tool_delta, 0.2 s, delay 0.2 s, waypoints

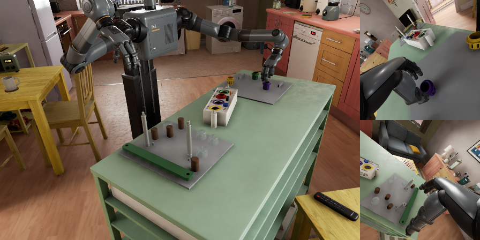R -223 285 967, 0 100 0, 77 0 -63, 96, tips 17 -13 122, 29 106 123, 6 107 125, -18 107 121. L 484 565 1457, -1 100 -1, 63 2 77, 50, tips 16 -14 124, 27 -80 125, 6 -80 125, -13 -40 67. Base. Camera 1512, -3 49 87, 100 5 0

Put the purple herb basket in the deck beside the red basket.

R499499500 L500500502499500499501t500500500i500500500m500500500r500500499 B500500500
